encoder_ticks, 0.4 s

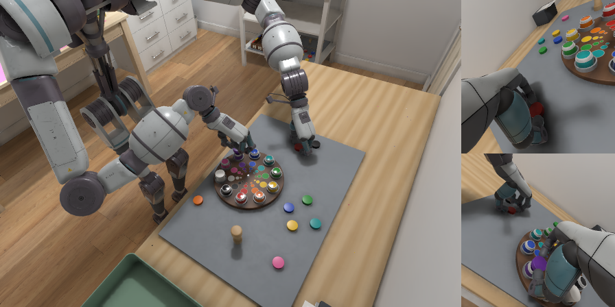R joints 44 25 -63 123 5 -94 62, 516 49 68, 1 0 -100, 100 9 1, 16, tips 24 33 133, 26 83 135, 8 55 79. L joints 70 55 -83 98 56 -35 18, 685 223 7, 0 -1 -100, -82 57 -1, 15, tips 24 -33 133, 26 -84 134, 9 -54 81. Torso joints 535. Base. Camera 930 -486 846, -42 50 -76, 82 56 -8
2544,2333,1335,3443,2108,980,2753,16,24,33,133,26,83,135,8,55,79,2847,2670,1099,3159,2685,1645,2255,15,24,-33,133,26,-84,134,9,-54,81,535,0,0,2048

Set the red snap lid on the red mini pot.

2544,2333,1335,3442,2108,983,2752,11,24,35,132,26,79,133,8,55,79,2847,2669,1098,3158,2685,1643,2254,11,24,-36,132,26,-81,134,9,-55,80,535,0,0,2048
